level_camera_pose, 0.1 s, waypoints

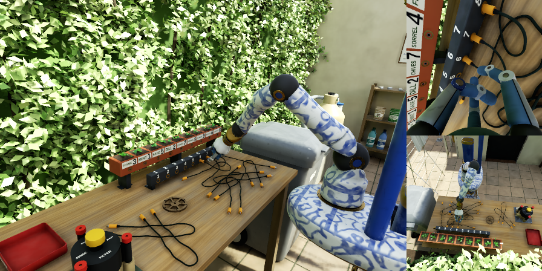R 63 525 1206, -47 76 45, 52 65 -56, 24, tips 0 29 102, 14 8 146, -13 7 147. Base. Camera 602, 1 32 95, 100 -4 0
R516631552453576545552565444024t500500500i500500500m500500500 B500500500

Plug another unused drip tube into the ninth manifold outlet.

R520627548461576552524563426023t500499499m500500498
